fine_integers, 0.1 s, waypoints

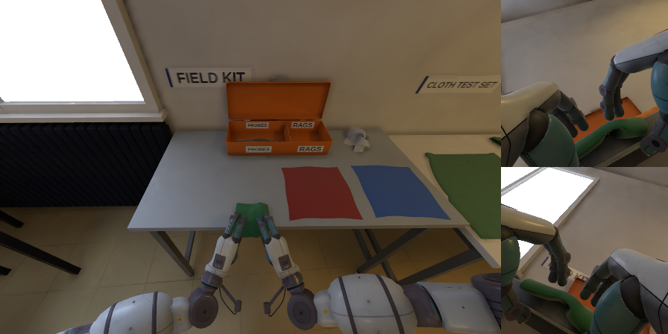R 502 -45 820, 87 32 -37, 34 13 93, 55, tips 22 20 153, 30 95 155, 6 95 155. L 506 38 821, 88 -32 -34, -33 11 -94, 61, tips 22 -18 153, 30 -100 155, 6 -100 155. Base. Head 0 45. Camera 196 0 1448, 71 0 -71, 0 -100 0
50208,-4466,82043,12341,17847,12125,5493,2177,2013,15338,3009,9542,15468,559,9550,15478,50644,3764,82082,-12389,17529,-12301,6144,2152,-1806,15316,3004,-9987,15504,567,-9994,15467,0,0,0,12,7864

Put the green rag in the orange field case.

49733,-4451,82430,12374,17876,12115,4450,2177,2413,15338,3008,8928,15469,559,8950,15478,50232,3768,82448,-12482,17689,-12139,5088,2160,-2228,15317,2998,-9182,15505,568,-9310,15469,28,-14,-3,55,7768
